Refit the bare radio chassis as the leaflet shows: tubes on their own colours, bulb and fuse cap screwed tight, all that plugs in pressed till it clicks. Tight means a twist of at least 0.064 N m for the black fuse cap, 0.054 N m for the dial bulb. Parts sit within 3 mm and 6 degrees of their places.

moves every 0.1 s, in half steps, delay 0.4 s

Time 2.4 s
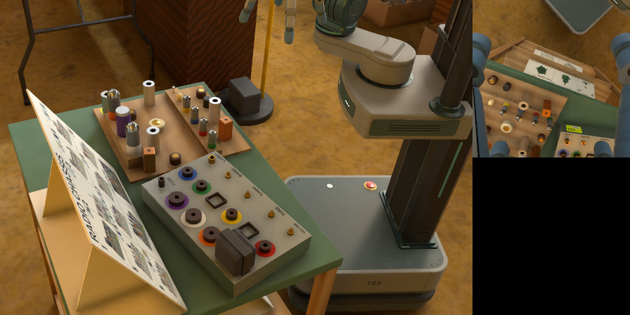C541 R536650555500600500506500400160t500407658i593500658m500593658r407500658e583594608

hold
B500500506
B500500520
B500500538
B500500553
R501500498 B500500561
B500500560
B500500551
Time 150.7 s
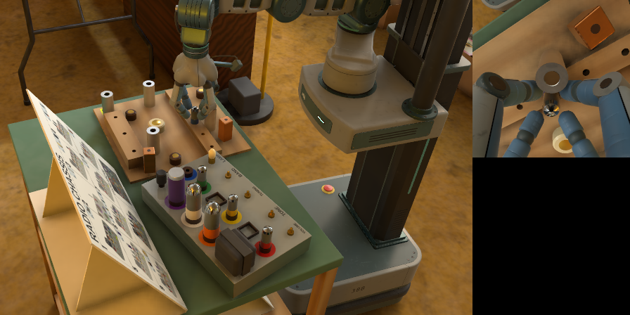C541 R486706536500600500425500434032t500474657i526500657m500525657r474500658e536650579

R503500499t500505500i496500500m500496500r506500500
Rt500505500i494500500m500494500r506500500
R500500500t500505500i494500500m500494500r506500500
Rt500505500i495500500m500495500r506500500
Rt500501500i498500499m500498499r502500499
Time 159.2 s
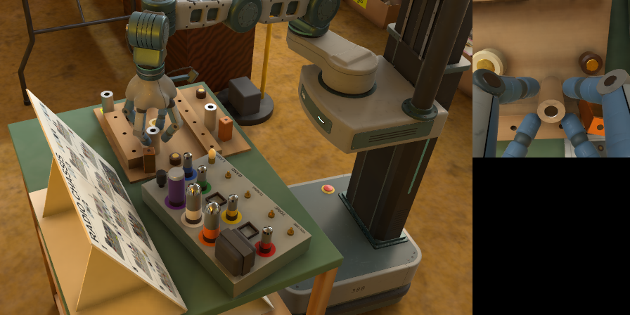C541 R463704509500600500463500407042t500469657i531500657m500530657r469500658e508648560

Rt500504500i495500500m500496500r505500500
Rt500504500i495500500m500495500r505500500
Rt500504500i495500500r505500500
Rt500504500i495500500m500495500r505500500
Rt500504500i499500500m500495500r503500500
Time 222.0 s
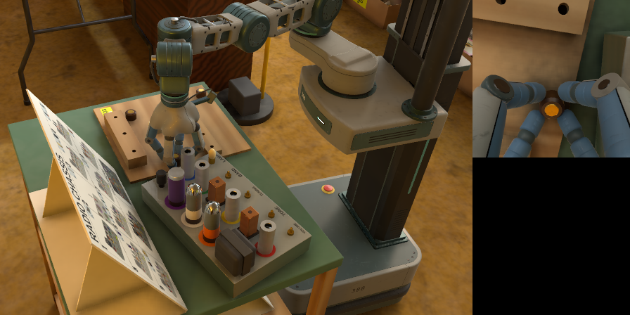C541 R476715501500600500483500402026t500479658i523500657m500523658r476500657e514659556

R503458499t500518491i477500487m500474487r523500487
R506434496t500518490i475500485m500472484r525500485
R507416492i475500486r524500486
R518406483
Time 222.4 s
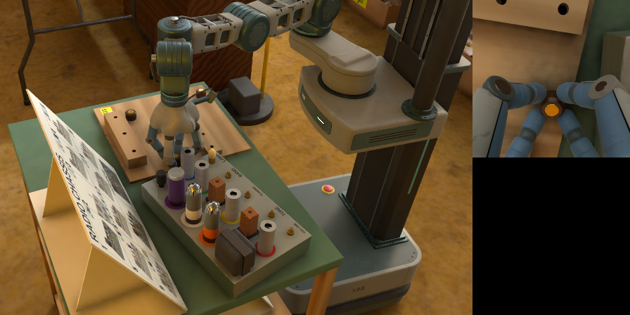C541 R476714501500600500483500402024t500480658i522500657m500523657r479500657e514659556

R528404474
R541414459500502500500
R554430447
R566454436
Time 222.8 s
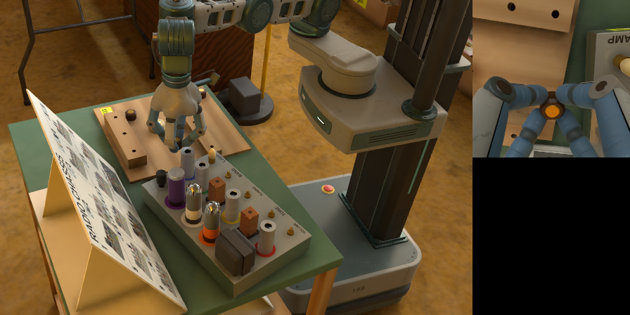C541 R478699500500600500483500402021t500482657i520500656m500521657r480500656e514646556

R573474428
R576488424
R576496424500502500500
R576500424
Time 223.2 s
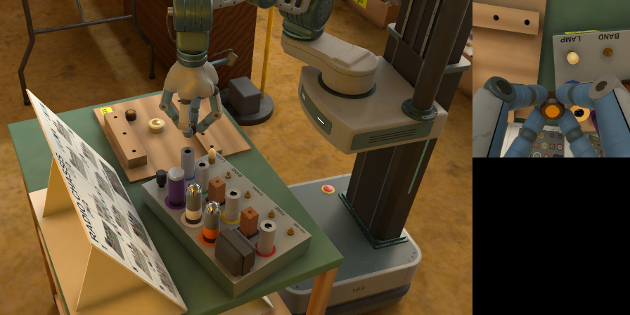C541 R488683490500600500482500402021t500482657i520500656m500521657r480500656e518628551

R576500424
R577500423
R576500424498502499500
R576502424
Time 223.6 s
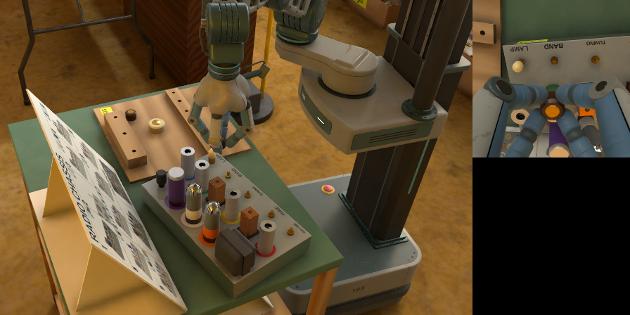C541 R504681475500600500481500402021t500482657i520500656m500521657r480500656e524625541

R576506426
R574520426
R570536431
R555554445
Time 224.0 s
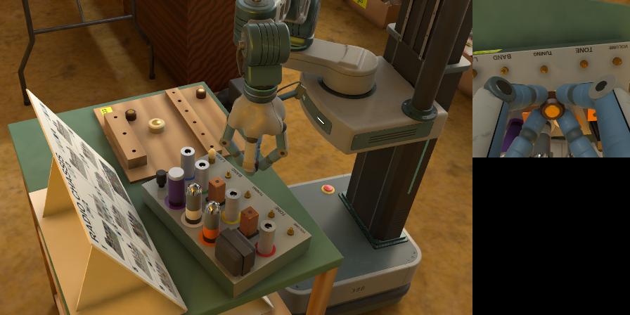C541 R520681458500600500480500402021t500482657i520500656m500521657r480500656e530624529

R538564462500502500500
R522560480
R509548492
R503526499497500501500
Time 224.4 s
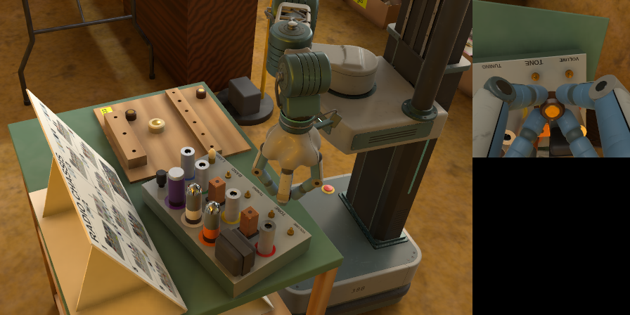C541 R535686443500600500480500402021t500482657i520500656m500521657r480500656e536628515

hold
R500500500
hold
hold
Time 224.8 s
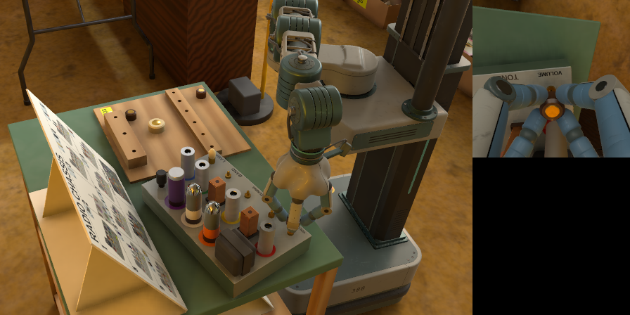C541 R539698440500600501479501402021t500482657i520500656m500521657r480500656e539640510

hold
R499502502t500516492i475501486r524501487
R499504502501500498500i475501486r524501487
R499508502i475501486r524501487
R500512500i475501486r524501487
R500514500i475501486r524501487
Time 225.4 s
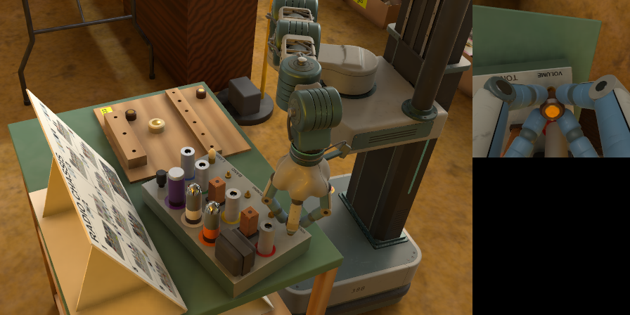C541 R539698439500600500479500402021t500482657i520500656m500521657r480500656e539643510

R500514500i475501486r524501487
R500514500i475501486r524501487
R500516500i475502486r524502487
R500516500i475502485m501472484r524502486
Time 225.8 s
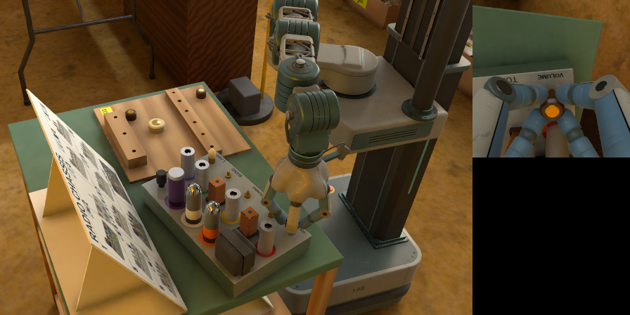C541 R539700440500600500479500402021t500482657i520500656m500521657r480500656e539643510

R500516500i475502485m501472484r524502486
R500520500i475502486m501473485r524502487
R500522500i475502486m501473485r524502487
R500524500t500517491i476500486r524500486
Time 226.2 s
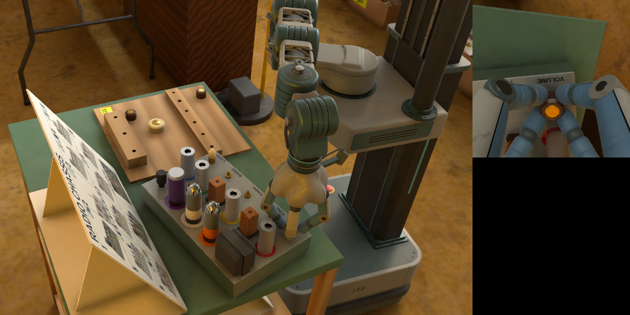C541 R539703440500600500479500402021t500482657i520500656m500521657r480500656e539646510

R500524500
hold
hold
R500516500
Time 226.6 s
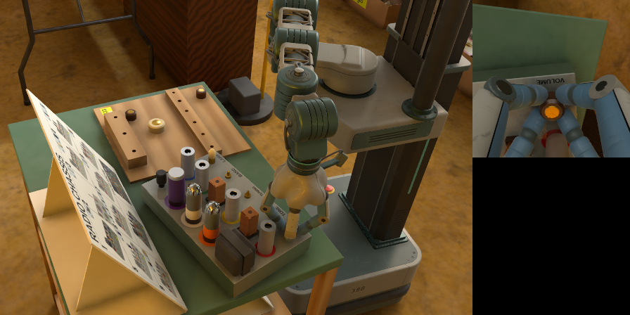C541 R539704440500600499479499402020t500482657i520500656m500521657r480500656e539648510

R500506500
R500498500
R500494500
R500492500
hold
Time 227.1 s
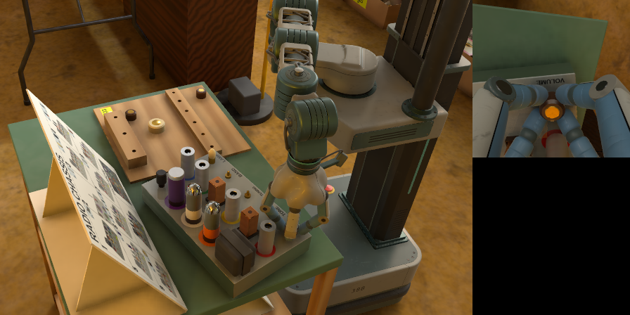C541 R539704440500600499479499402020t500482657i520500656m500521657r480500656e539648511

hold
hold
hold
Re513494506
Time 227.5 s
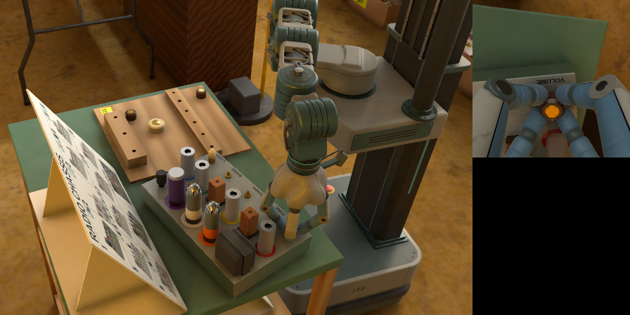C541 R539704440500600500479500402021t500482657i520500656m500521657r480500656e539646510

hold
Re518490504
Re515478505
hold
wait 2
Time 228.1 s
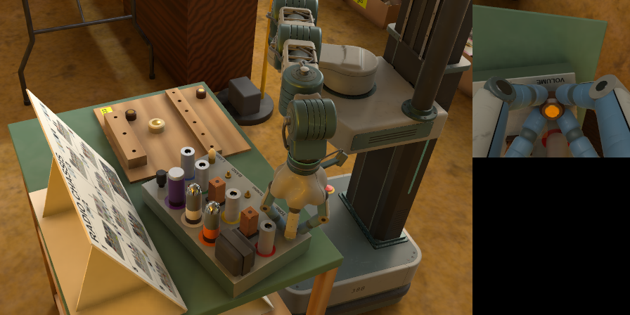C541 R539703440501600500479500402021t500482657i520500656m500521657r480500656e540645511

hold
hold
hold
hold
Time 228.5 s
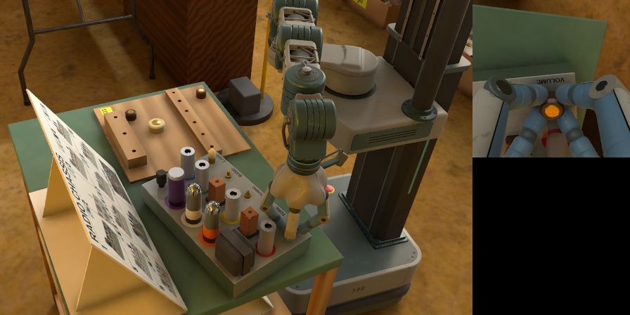C541 R539703440500600500479500402021t500481657i520500656m500521657r480500656e540646511

hold
Rt500515492i479500489m500476487r521500489
R500494500500502500500t500506497i491500496m500490496r509500496
Rt500499500i501500500m500501500r499500500e511400506
R500492500500500500500t500498500i503500500m500503500r497500500
R499476502t500496500i504500500m500504500r496500500
R497458508t500492500i508500500m500507500r492500500
R490446528t500492500i506500501m500505500r494500501
